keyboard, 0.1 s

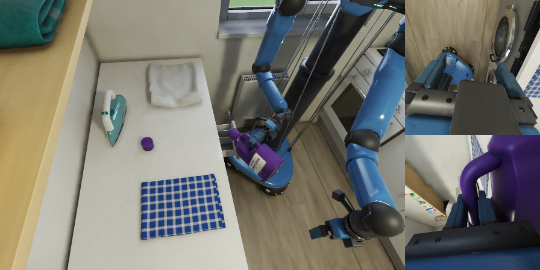R 264 816 489, -77 12 -62, 11 99 5, 24. L 441 723 99, 0 100 0, -100 0 -2, 94. Camera 907, 4 84 54, 100 -5 0

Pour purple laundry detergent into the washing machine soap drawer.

R> r1 x22
